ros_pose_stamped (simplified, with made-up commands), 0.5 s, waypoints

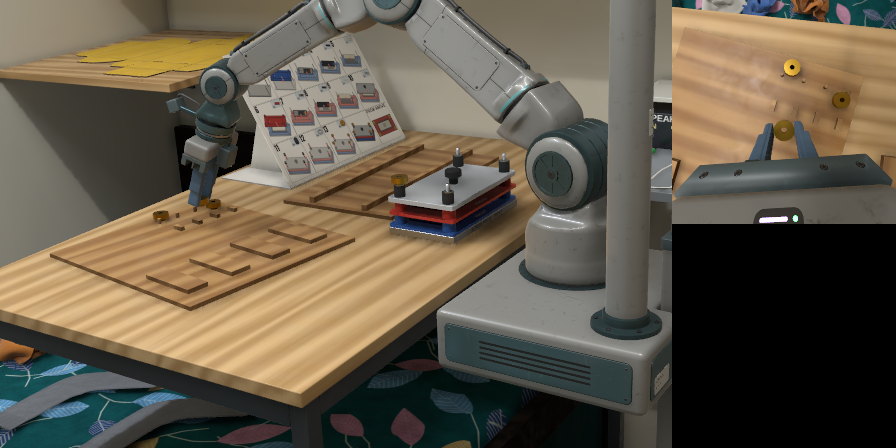R 755 61 910, 34 6 -94, 22 -98 1, 29. Base. Camera -539 1342 1461, 58 -75 -33, -80 -59 -7
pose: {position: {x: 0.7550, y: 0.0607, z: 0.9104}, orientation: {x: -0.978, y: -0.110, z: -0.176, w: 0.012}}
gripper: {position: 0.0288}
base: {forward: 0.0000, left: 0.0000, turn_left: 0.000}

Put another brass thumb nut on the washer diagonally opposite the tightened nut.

pose: {position: {x: 0.6074, y: -0.0607, z: 0.9426}, orientation: {x: -0.975, y: -0.138, z: -0.171, w: 0.021}}
gripper: {position: 0.0001}
base: {forward: -0.0002, left: -0.0001, turn_left: 0.000}
